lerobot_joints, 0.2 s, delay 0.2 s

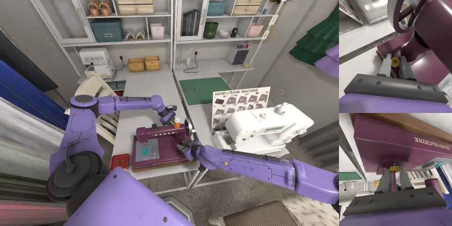R joints 92 17 63 112 29 32 -129, 405 138 130, 26 69 -68, -94 34 -1, 25. L joints 85 65 73 95 -29 -63 112, 493 216 126, -1 -70 -71, -100 2 0, 25. Torso joints 765. Base. Camera 116 41 720, 58 35 -74, 52 -85 0
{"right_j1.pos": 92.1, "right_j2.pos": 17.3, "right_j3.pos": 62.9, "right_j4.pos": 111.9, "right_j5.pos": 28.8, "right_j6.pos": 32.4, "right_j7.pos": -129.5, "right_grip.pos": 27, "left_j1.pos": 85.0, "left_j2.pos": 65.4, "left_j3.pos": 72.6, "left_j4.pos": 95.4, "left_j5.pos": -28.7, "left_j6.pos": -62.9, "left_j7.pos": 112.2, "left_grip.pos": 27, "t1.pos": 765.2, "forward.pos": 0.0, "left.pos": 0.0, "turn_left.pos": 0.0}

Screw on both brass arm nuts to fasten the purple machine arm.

{"right_j1.pos": 85.3, "right_j2.pos": -0.8, "right_j3.pos": 67.4, "right_j4.pos": 109.6, "right_j5.pos": 0.9, "right_j6.pos": 93.7, "right_j7.pos": -102.9, "right_grip.pos": 0, "left_j1.pos": 83.7, "left_j2.pos": 40.7, "left_j3.pos": 74.2, "left_j4.pos": 64.8, "left_j5.pos": -9.4, "left_j6.pos": -112.6, "left_j7.pos": 95.4, "left_grip.pos": 1, "t1.pos": 765.1, "forward.pos": 0.1, "left.pos": 0.0, "turn_left.pos": 0.0}
